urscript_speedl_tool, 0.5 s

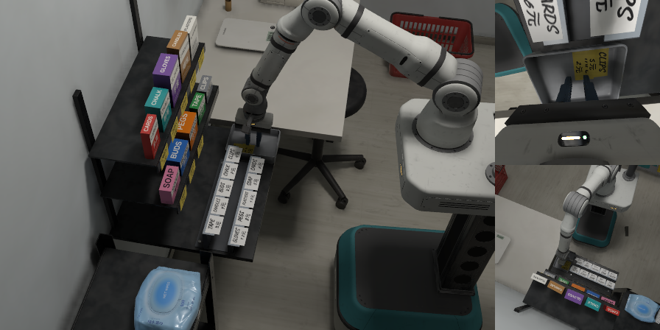R 17 1436 1323, -2 100 1, -98 -3 21, 22. Camera 1446, 0 76 65, 100 0 0

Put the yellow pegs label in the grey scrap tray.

speedl(in_tool([0.013, -0.007, -0.103, -0.62, -0.06, -0.01]), a=5)
rq_move(169)
